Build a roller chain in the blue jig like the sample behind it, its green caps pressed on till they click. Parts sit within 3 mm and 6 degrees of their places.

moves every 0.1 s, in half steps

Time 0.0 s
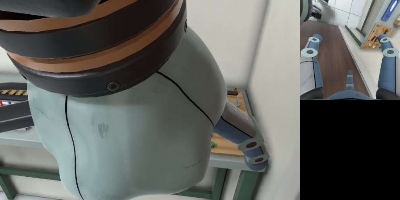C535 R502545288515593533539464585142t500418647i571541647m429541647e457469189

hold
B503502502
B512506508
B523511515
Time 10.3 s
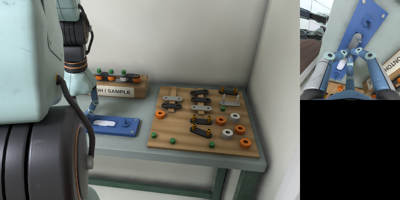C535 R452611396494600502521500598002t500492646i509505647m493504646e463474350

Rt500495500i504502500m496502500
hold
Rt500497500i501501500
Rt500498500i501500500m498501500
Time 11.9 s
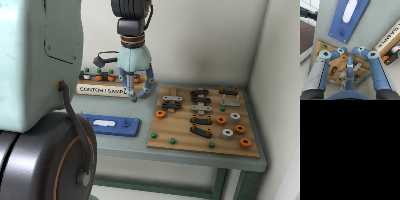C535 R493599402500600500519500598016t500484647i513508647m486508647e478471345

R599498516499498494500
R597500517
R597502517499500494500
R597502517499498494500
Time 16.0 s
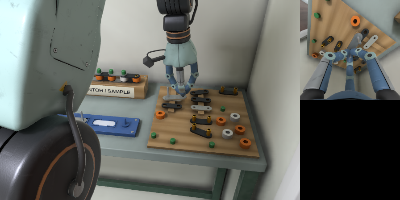C535 R521598403513599498516500599000t500493646i508504646m493503646e487475348

R400500478
R402504477
R402508477
R400510478
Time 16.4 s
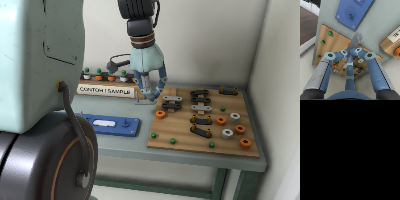C535 R499599399513599498516500599000t500493646i508504646m493504646e478471344

R403514479
R406520480
R413528480
R428534484
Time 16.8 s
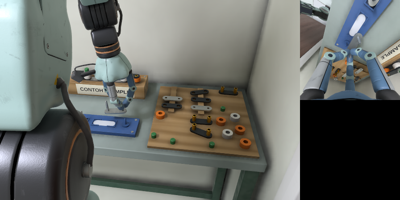C535 R478603394513599498516500599000t500493646i508504646m493504646e470470345

R456532489
R480524497
R495514498
hold
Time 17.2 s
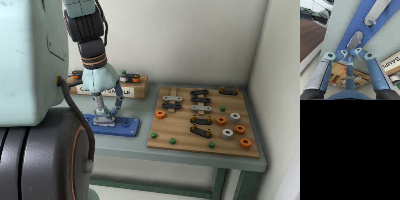C535 R472608393512599498516500599000t500493646i508504646m493504646e467473348

hold
Rt500518489i476485481m524489482
R500500500501500502500
R502504499503506510500
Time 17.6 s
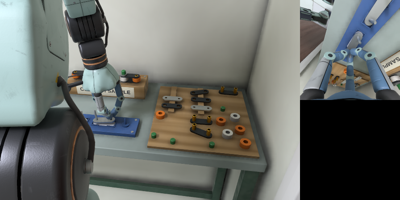C535 R472609393512599498516500599000t500493646i508504646m494504646e468473348

R503508496504512516500
R502510499
R500508500500502504500
R498506501
